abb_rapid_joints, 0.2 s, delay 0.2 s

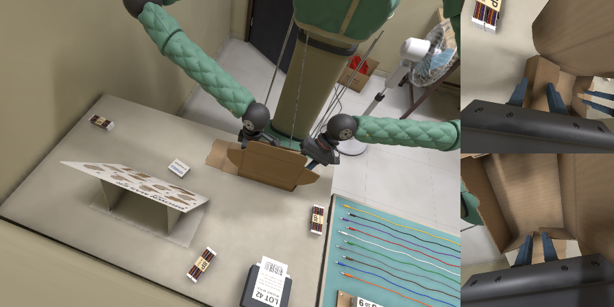R joints 71 37 -106 111 64 -71 -19, 612 -77 867, 0 1 -100, 99 17 1, 20. L joints 27 48 -64 124 23 -64 85, 590 115 876, 47 -28 -84, 14 -91 39, 38. Torso joints 865. Base. Camera 1101 50 1641, -50 -20 -84, -45 89 5
T_ROB_R: MoveAbsJ [70.7,36.6,-105.8,111.0,64.0,-70.7,-18.7], vmax, fine, tool0;
T_ROB_R: g_MoveTo 19.8;
T_ROB_L: MoveAbsJ [27.0,47.6,-64.1,124.0,23.2,-63.7,85.2], vmax, fine, tool0;
T_ROB_L: g_MoveTo 38.4;
Set_torso [865.1];
Set_base [0.0,0.0,0.0];

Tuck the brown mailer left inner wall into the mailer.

T_ROB_R: MoveAbsJ [70.4,36.5,-106.0,110.5,63.8,-70.4,-18.8], vmax, fine, tool0;
T_ROB_R: g_MoveTo 21.7;
T_ROB_L: MoveAbsJ [28.2,42.7,-68.4,123.3,9.8,-77.3,85.9], vmax, fine, tool0;
T_ROB_L: g_MoveTo 38.3;
Set_torso [864.2];
Set_base [0.1,0.0,0.0];
